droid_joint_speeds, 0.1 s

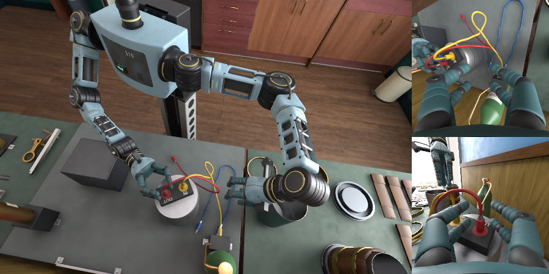R joints 44 -8 -81 75 28 1 101, 382 342 248, 19 98 3, 98 -20 5, 36, tips 18 -26 131, 19 25 131, -19 26 131, -19 -26 131. L joints 89 113 -84 88 120 -100 -91, 281 547 289, 11 -49 -86, -30 81 -50, 34, tips 18 25 131, 19 -25 131, -19 -25 131, -19 25 131. Torso joints 741. Base. Camera 469 530 846, -47 -25 -85, -53 85 4

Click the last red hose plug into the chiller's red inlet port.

[0.02, 0.15, 0.03, 0.27, 0.00, -0.20, 0.00, 0.69, 0.000, 0.000, 0.000, 0.000, 0.000, 0.000, 0.000, 0.000, 0.000, 0.000, 0.000, 0.000, 0.00, 0.00, 0.00, 0.00, 0.00, 0.00, 0.00, 0.69, 0.000, 0.000, 0.000, 0.000, 0.000, 0.000, 0.000, 0.000, 0.000, 0.000, 0.000, 0.000, 0.000, 0.000, 0.000, 0.00]
